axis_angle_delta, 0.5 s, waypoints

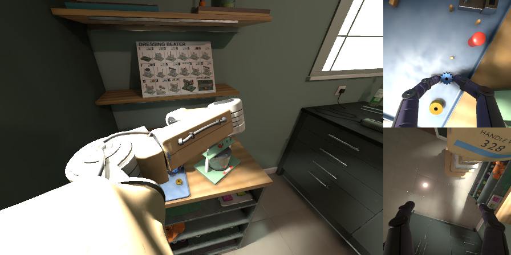R 255 -203 426, 0 0 -100, 0 100 0, 126, tips 0 -74 146, 0 74 147. L 231 546 20, -3 13 -99, 98 19 0, 27, tips 0 21 146, 0 -22 147. Base. Head 61 31. Camera 62 80 567, 42 75 -52, 87 -49 0

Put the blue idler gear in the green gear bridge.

right position: 0.0 0.0 0.0; rotation: 0.63 -0.78 -0.02 0.1; index: 0.0 0.0 0.0
left position: 0.0 0.0 -0.1; gripper: 0.5; thumb: 0.0 -0.8 -0.2; index: 0.0 0.9 -0.2
base: 0.0 0.0 0.0
head: 0.0 -0.2
